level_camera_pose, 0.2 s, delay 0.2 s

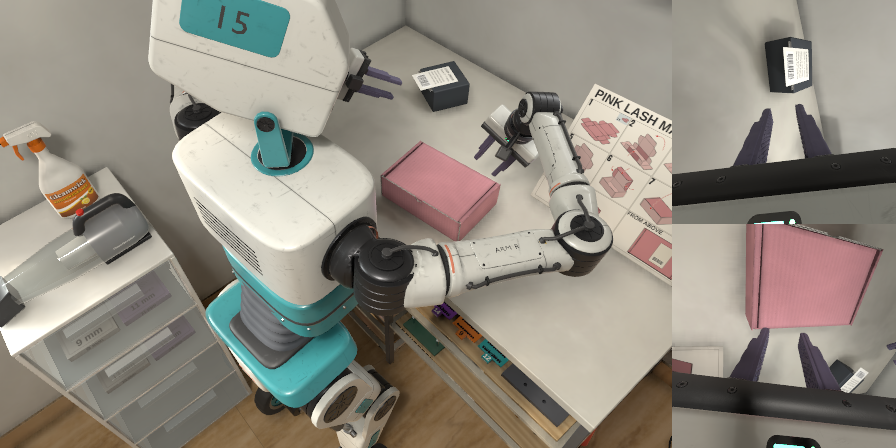R 273 937 896, -19 91 37, -66 -39 64, 45. L 69 952 1213, 80 55 24, 52 -83 20, 35. Base. Camera 1081, -7 78 62, 100 9 0
R568734474481591537434461564045 L517738553580555524552417520035 B500500500

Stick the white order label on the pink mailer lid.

R568734471481590539434459563000 L519739561584549524546413515035
